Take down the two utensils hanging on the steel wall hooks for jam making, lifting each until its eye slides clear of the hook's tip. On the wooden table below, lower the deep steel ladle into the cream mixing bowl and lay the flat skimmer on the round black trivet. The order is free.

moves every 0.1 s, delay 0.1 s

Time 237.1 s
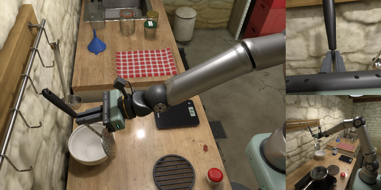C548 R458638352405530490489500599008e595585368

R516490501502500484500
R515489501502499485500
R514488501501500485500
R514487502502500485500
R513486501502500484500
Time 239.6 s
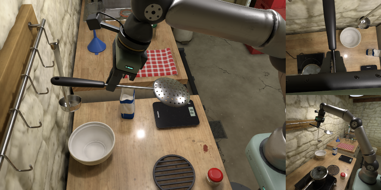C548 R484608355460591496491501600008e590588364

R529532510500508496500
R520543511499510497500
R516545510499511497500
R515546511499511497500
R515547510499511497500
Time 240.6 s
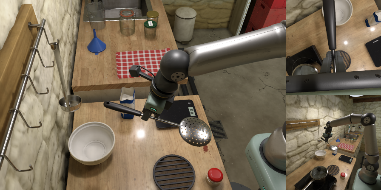C548 R506655366471595507530502595008e611579365

R514547510499511497500
R515546511500511498500
R515545510500510498500
R514546509499510497500
R513546509499510497500
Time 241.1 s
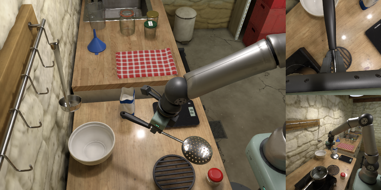C548 R514681372477597511549501587008e607580364

R511545507499508498500
R509544506500507499500
R507544505500505499500
R506544503499504499500
R504541502
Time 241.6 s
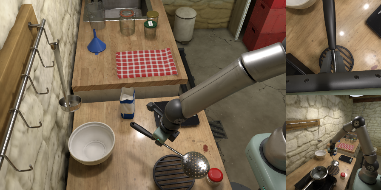C548 R519707376482597513560501580008e595585363

R502536501500501500500
R501526500
R501516500
R501507500
hold
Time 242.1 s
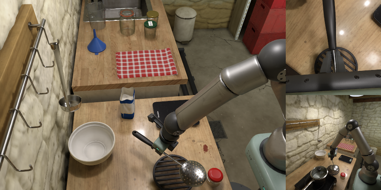C548 R520722376482598513562501579008e584592361

hold
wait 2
R499505500
R499513500
R500523500500500499500
R500532500
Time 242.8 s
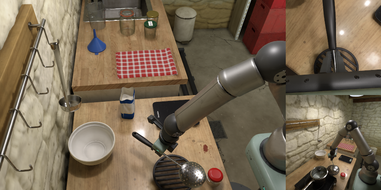C548 R520725376482598513562501579008e581593361

R500535500
R500533500
R500524500
R500516500
R501510500
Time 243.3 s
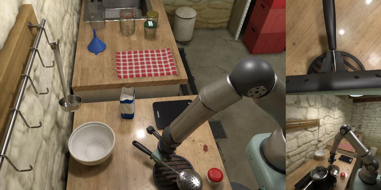C548 R520742376483598513562500579008e569604359

R500508500
R500504500
hold
hold
R500500500500500500524
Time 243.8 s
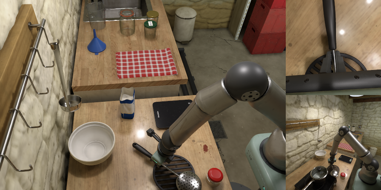C548 R520746376483598513562500579008e567606359

hold
hold
hold
R500498500
R500494500
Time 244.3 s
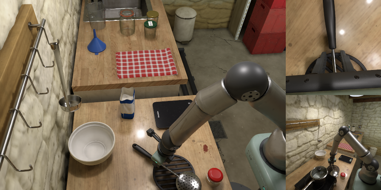C548 R520746376483598513562500579032e567606359

R500486500
R500477500
R500468500
R500462500
R501462500
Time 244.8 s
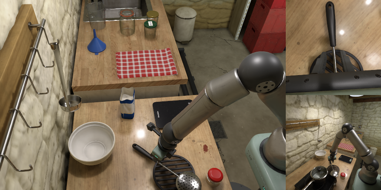C548 R519733376483598513562500579032e574600360

R500466500
R500474500
R500483500
R500491500
hold
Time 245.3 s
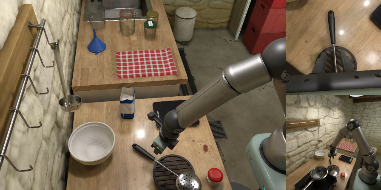C548 R520719376483598513562500579032e585591361

hold
hold
R496494502500499501500
R491487504500498503500
R485477507500496506500
R478467510500494508503
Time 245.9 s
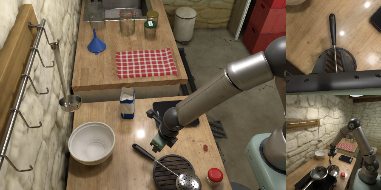C548 R518715377481597513561501580032e587589362

R473460512500493510500
R472457513501492511504
R471456513501492511500
R471456513500492511500
R471456513500492511500
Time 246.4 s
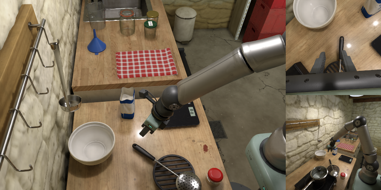C548 R503694383461592510548511587038e597584369

R472455513501492511504
R472455512501492511500
R471456513500492511500
R471455513500492511500
R472455512500493511503
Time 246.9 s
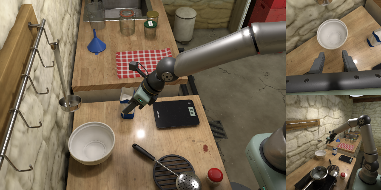C548 R487668391442581503531519593042e602582376

R472455512500492511500
R472455513500492511500
R472455513500492511500
R472455511501492511504e494507521
R472455512501492512500e491509522
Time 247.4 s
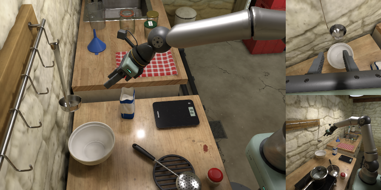C548 R472643397427568493512523597045e601584384

R473455513500493512500e489511520
R474458511500493510500e486512518
R477463510500493509500
R483473507500495507500
R491483504500498505500
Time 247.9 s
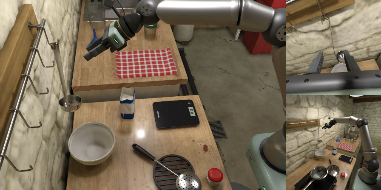C548 R457619404417552482493522597049e594590395

R496492500500499503500
hold
R499500501
hold
hold
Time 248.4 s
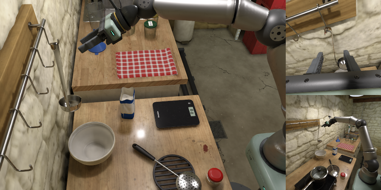C548 R454615405415549480490522597049e592592397

R495504499
R488508497
R478513494
R471516492
R469517493
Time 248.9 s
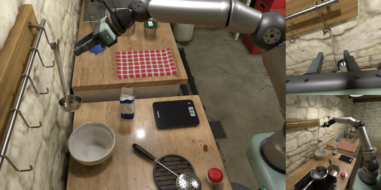C548 R449618403415549480490522597049e587595397

R473516493500500500500
R479513495
R483510495
R486508497500500500500
R489506497
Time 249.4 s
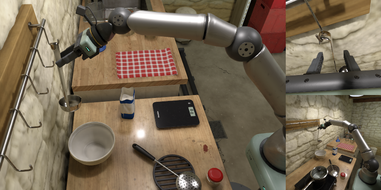C548 R435626400415549480490522597049e574605396

R494503498
hold
hold
R500500500500500500460
R500500500500500500460
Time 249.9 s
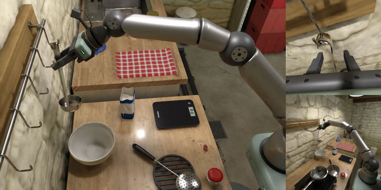C548 R432627399415549480490522597049e571608395

R500500500500500500460
R500500500500500500481
hold
hold
hold
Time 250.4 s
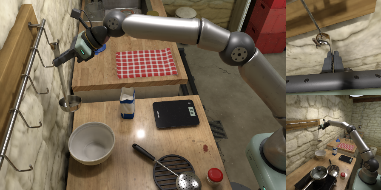C548 R432627399415549480490522597004e571608395

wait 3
R500500501
hold
R500500501
hold
hold
R500494501
R501487501
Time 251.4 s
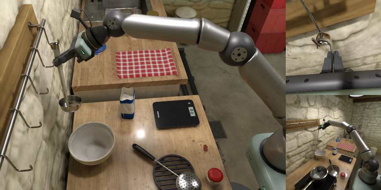C548 R432627399415549480490522597004e570609395

R504482500
R509480500
R521486502
R531493503
R529497503
